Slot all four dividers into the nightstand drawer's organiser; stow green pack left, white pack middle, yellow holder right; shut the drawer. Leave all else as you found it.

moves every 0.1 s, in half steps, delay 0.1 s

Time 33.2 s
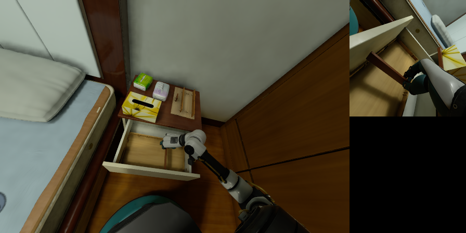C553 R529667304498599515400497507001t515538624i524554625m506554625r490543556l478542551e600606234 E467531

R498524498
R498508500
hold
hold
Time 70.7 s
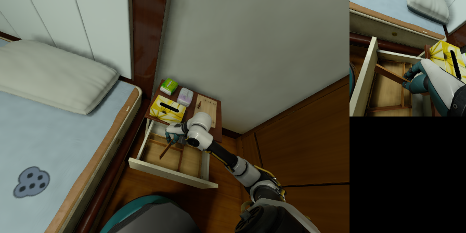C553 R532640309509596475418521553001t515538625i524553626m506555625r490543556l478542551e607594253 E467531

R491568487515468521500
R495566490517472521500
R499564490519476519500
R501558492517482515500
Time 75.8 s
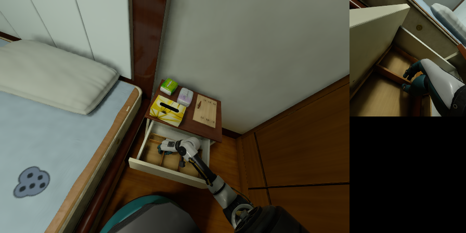C553 R531678307496600496404498528015t515532625i524562626m506562626r490541561l478541555e592610236 E467531

R500452498r500500502l501498503
R500436500r500500502l501499503
R500436500
R500456498r500500502
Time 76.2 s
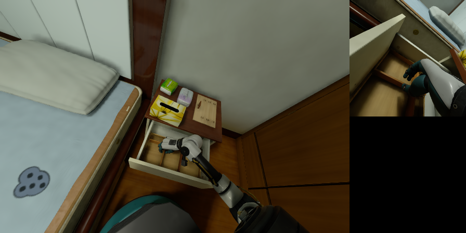C553 R531668307496600496404498528014t515532625i524562625m506562626r490541565l479539558e599605238 E467531

Ri500499500l500500501
hold
hold
hold
R514476503501494490500
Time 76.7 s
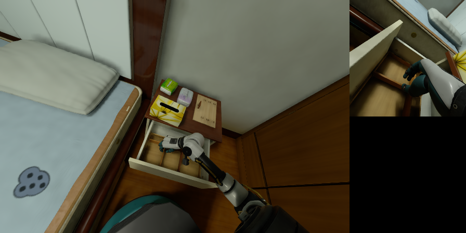C553 R531666306496600496404498528014t515532625i524561625m506562626r490541566l479539559e601603239 E467531

R530456506501486480500
R543440507500482470500
R547436507498482468500
R549432509500482464500
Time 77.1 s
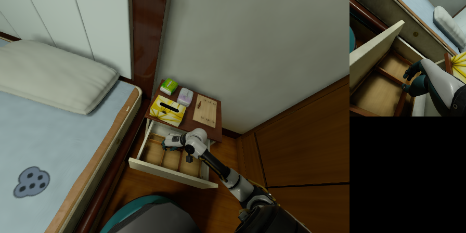C553 R537658308511599497403512519014t515532625i524561625m506562626r490541566l479539559e608595247 E467531

R549432511500482464500
R549430513500482464500
R551430517498482464500
R556430528500484464500
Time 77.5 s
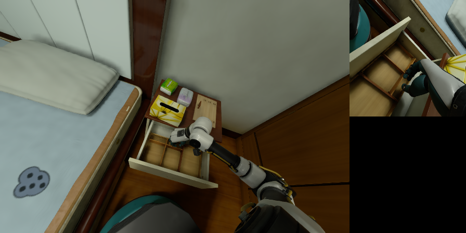C553 R548644311535594501407535508014t515532625i524561625m506561626r490541566l479539559e613583259 E467531

R559432542500486468500
R558436560502490476500
R555446575505494484500
R552458587508496493500
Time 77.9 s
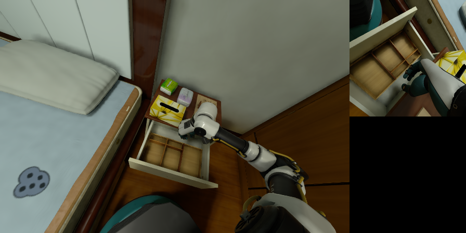C553 R559632323552585507415552501014t515532625i524561625m506561626r490541566l479539559e614573270 E467531

R548468595508500503500
R548476599511502511500
R545482601513504517500
R545482599517506521500
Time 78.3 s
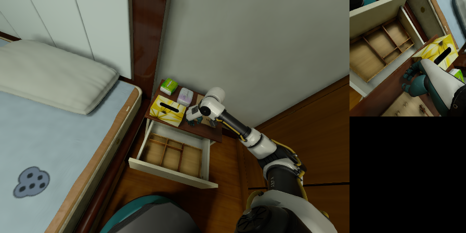C553 R567627340550586511414550503014t515532625i524561625m506561626r490541566l479539559e612572274 E467531

R543484599520508525500
R544484593522508527500
R544484587524508529500
R541484576526510528500
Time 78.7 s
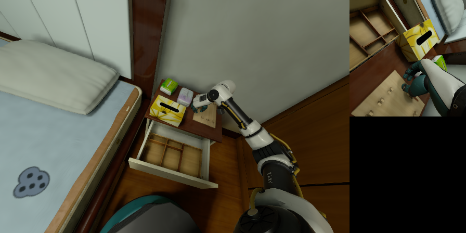C553 R573624361536592518407534512014t515532625i524561625m506561626r490541566l479539559e608573278 E467531

R536484564526510528500
R529484552524510529500
R525486542522510527500
R518500527515508519500
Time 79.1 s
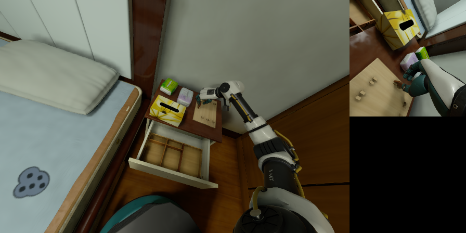C553 R580622377515594532403508523014t515532625i524561625m506561626r490541566l479539559e609569280 E467531

R511514511509506509500
R502514502504502504500
R500504498
hold
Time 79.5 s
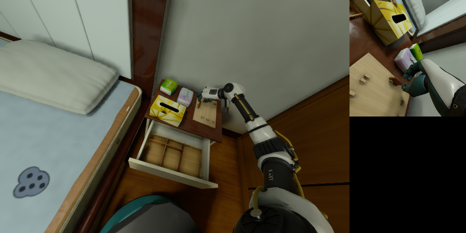C554 R582630377510593536404500527014t515532625i524561625m506561626r490541566l479539559e608576276 E467531

R500496496
hold
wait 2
R500494494
hold
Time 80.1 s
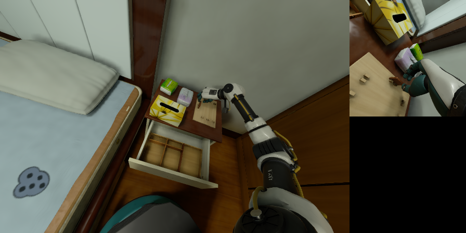C553 R581625381510593536403500526014t515532625i524561625m506561626r490541566l479539559e608571280 E467531

hold
hold
R500512496
R500528494
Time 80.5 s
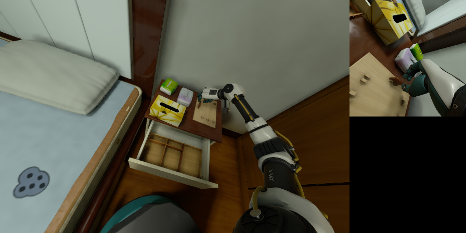C554 R582631377510593536404500527014t515532625i524561625m506561626r490541566l479539559e608576276 E467531

R500534494
R498526496
R498512496
hold
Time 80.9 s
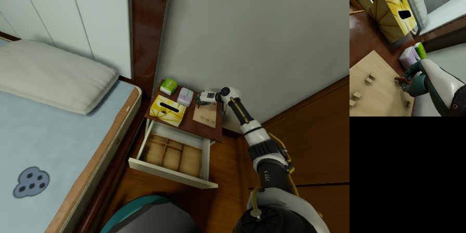C554 R582637376510593536404500527014t515532625i524561625m506561626r490541566l479539559e606580275 E467531

hold
hold
Rt500506500i500496500m500494499
hold
Ri500495500m500494500
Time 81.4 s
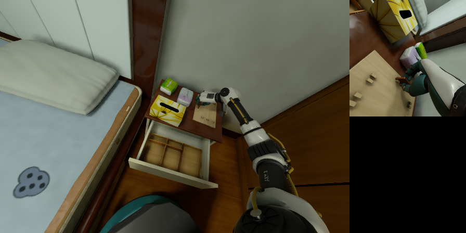C553 R581632380510593536403500526009t515534625i524559625m506559625r490541566l479539559e606575279 E467531

Rt500505500i500495500m500495500
Rt500505500i500495500m500495500
Rt500501500i500495500m500500499
Rt500506498i499499499m500498499r500500499
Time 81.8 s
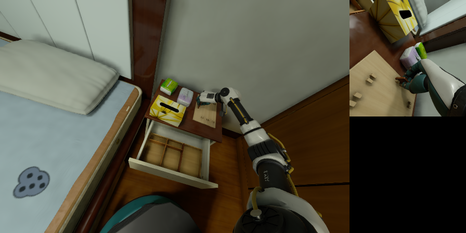C553 R581631380510593536403500526002t515537626i524555626m506554626r490541566l479539559e606575279 E467531

Rt501510496i499497498m500496498r500500497l500501498
R500490498t501511496m500495498l501500497
R500480498t501511496i499495498m499494497r500500497l501501497
R500468498r500500497l501501497
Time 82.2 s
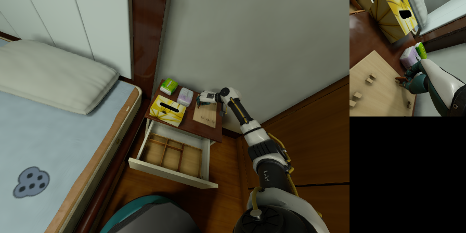C553 R581631380510593536403500526001t515539625i524555625m507554626r490541564l479539557e606575279 E467531

R500462496m499494498r500500497
R500454496t501510497r500500497l500500498
R500444496r500500497l500500498
R500450496
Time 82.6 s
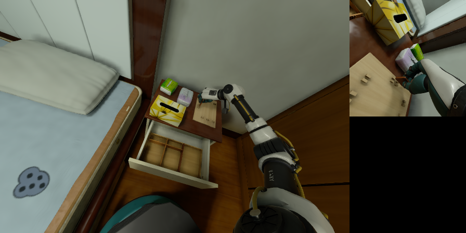C554 R582629376510593536404500527001t515539625i524555625m506554626r490541560l479540554e608576275 E467531

R500470496r500501497l500501498
hold
hold
R491488489495494492500r499501498l500501499
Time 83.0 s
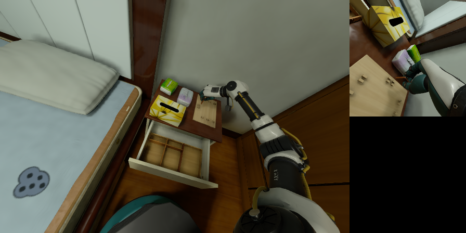C554 R582625376510593536404500527001t515538625i524555625m506554626r490541557l479541552e610571275 E467531

R484480479491486481500
R480472471488482473500
R480470467488482469500
R475466464488482469500
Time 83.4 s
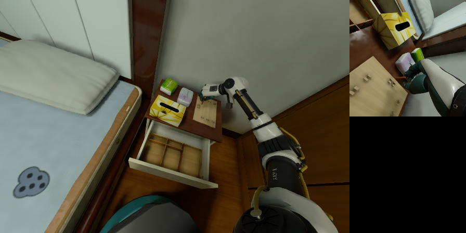C553 R579616376519592533403515517001t515538625i524555625m506554626r490542556l478542551e610566280 E467531

R471464460488480467500
R467462458490480467500
R459460455492480468500
R445464459498480476500
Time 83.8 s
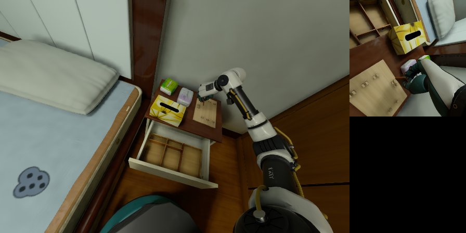C553 R573608367538587532408540501001t515538625i524555625m506554626r490542556l478542551e606570282 E467531

R436470470503480486500
R453482481504486494500
hold
R498496496
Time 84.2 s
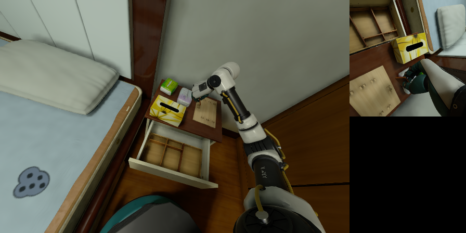C553 R565605363540584537411546493001t515538625i524555625m506554626r490542556l478542551e602575283 E467531

hold
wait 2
B500500501
B500500511
B500500529
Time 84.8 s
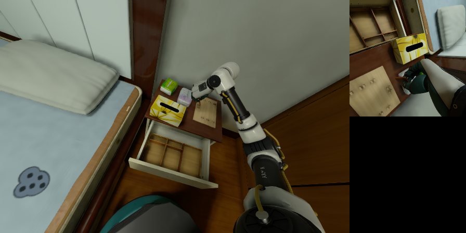C553 R564605363540584537411546492001t515538625i524555625m506554626r490542556l478542551e602576283 E467531

B499500543
B499500547
B500500539
B500500524
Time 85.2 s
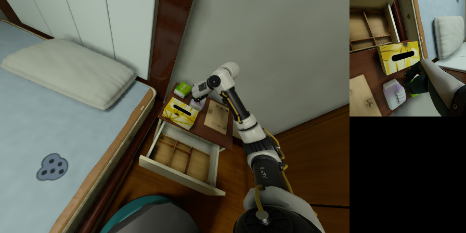C554 R563610361540584538411546492001t515538625i524555625m506554626r490542556l478542551e603581281 E467531

hold
hold
hold
hold
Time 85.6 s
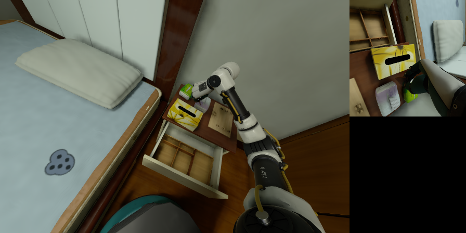C554 R564612357540584537411546493001t515538625i524555625m506554626r490542556l478542551e602583277 E467531

R495496492
R474498470498502500500
R450502443494504500500
R433506422494504502500
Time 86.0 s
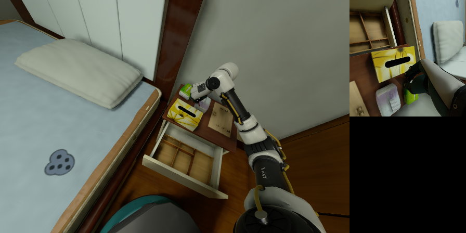C554 R560612351541584535411546493001t515538625i524555625m506554626r490542556l478542551e603583275 E467531

R426510411494504504500
R425514407494506506500
R428522409497508508500
R436542416499508512500
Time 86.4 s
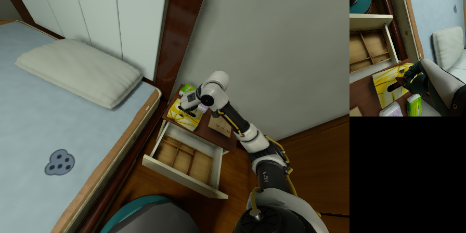C554 R546616333539587531410542495001t515538625i524555625m506554626r490542556l478542551e606584271 E467531

R449564427501510516500
R468586448505512520500
R484602465511514521500
R499612480516516523500
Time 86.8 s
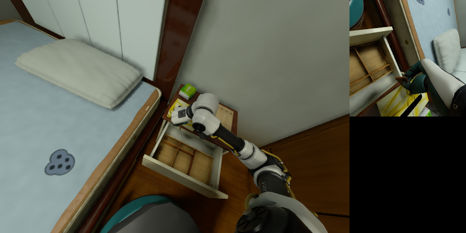C554 R539633321530590531405531504001t515538625i524555625m506554626r490542556l478542551e609591258 E467531

R507616487518518525500
R516612493518520525500
R518608497518522527500
R516596503516522525500t500510497m500495497r500501500
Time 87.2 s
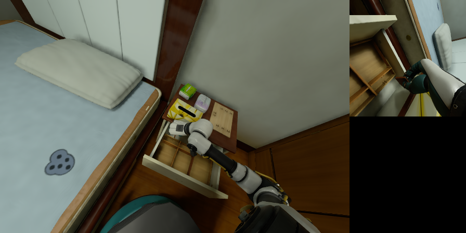C554 R541653320520591536403514518001t515538625i524555625m506554626r490542556l478542551e609599244 E467531

R514584505512520523500
R510566503507514516500
R506550502505508510500
R500526500502504504500
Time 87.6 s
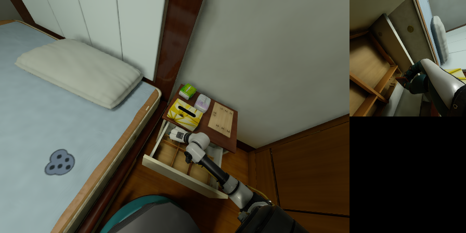C554 R543671321511591539405499530001t515538625i524555625m507554625r490543556l478542551e602609230 E467531

hold
hold
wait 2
R500496500
R500496502
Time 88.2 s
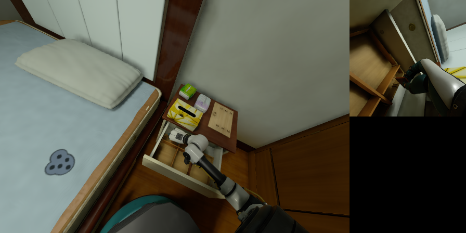C554 R543672321511591539405498531001t515538625i524555625m507554625r490543556l478542551e601610229 E467531

hold
hold
hold
R500504500498500500500
R500510500496502500500
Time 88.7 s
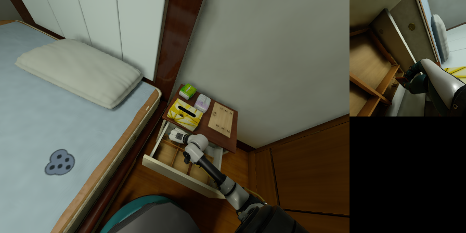C554 R543673322511592539405498531001t515538625i524555625m507554625r490543556l478542551e600610230 E467531

R500514500
R498512498
R498508496
R498506494
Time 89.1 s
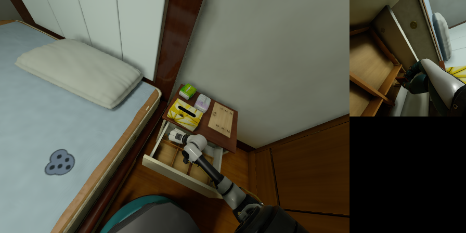C554 R543676321511592537405499532001t515538625i524555625m507554625r490543556l478542551e598612229 E467531

R500506496
R500506498
R500506500
R500508500
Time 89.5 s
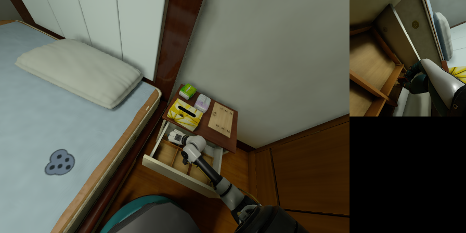C554 R543678321511592537405499532001t515538625i524555625m507554625r490543556l478542551e597613229 E467531

R500512500
R500516500
R498518500
R500518500
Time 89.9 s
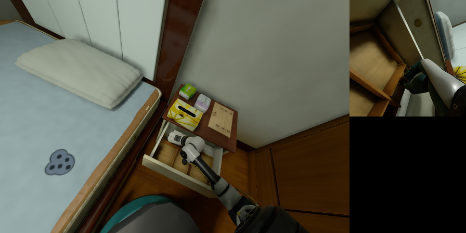C554 R543682321511592537405499532001t515538625i524555625m507554625r490543556l478542551e594615228 E467531

R500516498
R500514498
R500508498
hold
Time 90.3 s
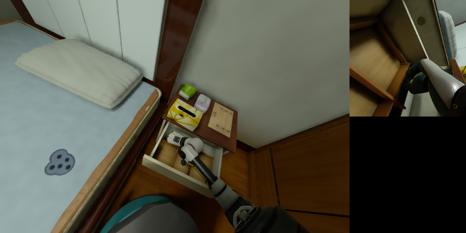C554 R543685321511592538405498532001t515538625i523554625m506553625r490543556l478542551e592616228 E467531

R500500498
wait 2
Rt500505498i500498499m500498499
Rt501500500i500501500m500499500
Rt500498500i500502500m500502500
Rt500496500i500505500m500505500
Rt500494499i500507500m500508499r500499502l500499501
Rt500496499i500508500m500506500r500498504l500499504
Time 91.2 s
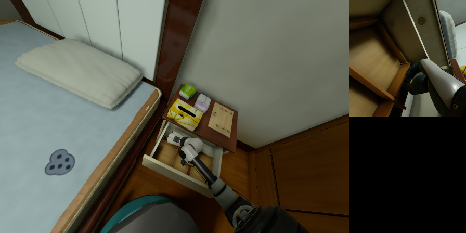C554 R543685321511592537405498532005t515536625i523555625m507555625r490543556l478542551e592616228 E467531

Rt500498500i501508501r500499503l500499503
Ri501506501r500499506l501499505
R500484498500500498500i501505501l500500503
R500462498r500499505l500500503
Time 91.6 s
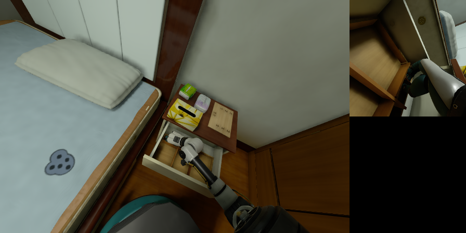C554 R543685321511592537405499532015t515532625i523563625m507561625r490541562l478540556e593616228 E467531

R500442498r500500502l500500502
R500434500i500497500r500500502
R498444500i500495500
Rl501500501
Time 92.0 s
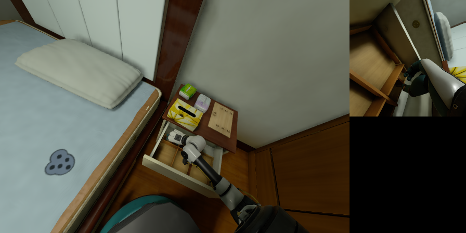C554 R543675321512592537405499532016t515532625i524565626m507561625r490540565l478540558e599611230 E467531

R500488498
Rl501499501
hold
R500492498t500495500i500506500m500506500
